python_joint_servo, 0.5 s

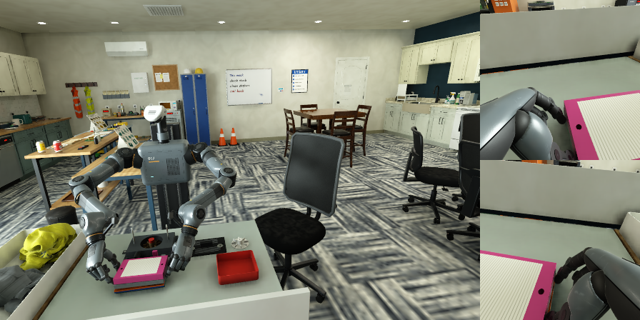R joints 62 48 -66 79 60 -41 74, 751 -126 841, 4 50 -87, 98 -20 -7, 25, tips 15 19 123, 26 77 125, 6 44 72, -13 41 64. L joints 62 42 -63 75 60 -40 68, 755 74 840, 2 -53 -85, -99 -11 4, 24, tips 16 -19 123, 26 -76 125, 6 -44 72, -13 -40 65. Torso joints 560. Base. Camera 1587 236 1491, -95 14 -28, 15 99 -4
right.servo_j([1.086, 0.845, -1.159, 1.377, 1.048, -0.723, 1.284])
right.gripper.move(0.025)
right.move_thumb(0.015, 0.019, 0.123)
right.move_index(0.026, 0.077, 0.125)
right.move_middle(0.006, 0.044, 0.072)
right.move_ring(-0.013, 0.041, 0.064)
left.servo_j([1.074, 0.725, -1.102, 1.309, 1.040, -0.706, 1.189])
left.gripper.move(0.024)
left.move_thumb(0.016, -0.019, 0.123)
left.move_index(0.026, -0.076, 0.125)
left.move_middle(0.006, -0.044, 0.072)
left.move_ring(-0.013, -0.040, 0.065)
torso.move(0.560)
base.move(0.000, 0.000, 0.000)

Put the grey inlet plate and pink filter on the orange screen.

right.servo_j([1.082, 0.826, -1.161, 1.370, 1.059, -0.700, 1.265])
right.gripper.move(0.026)
right.move_thumb(0.017, 0.017, 0.123)
right.move_index(0.026, 0.075, 0.125)
left.servo_j([1.073, 0.703, -1.104, 1.296, 1.060, -0.685, 1.160])
left.gripper.move(0.025)
left.move_thumb(0.017, -0.017, 0.124)
left.move_index(0.026, -0.075, 0.125)
left.move_ring(-0.013, -0.040, 0.064)
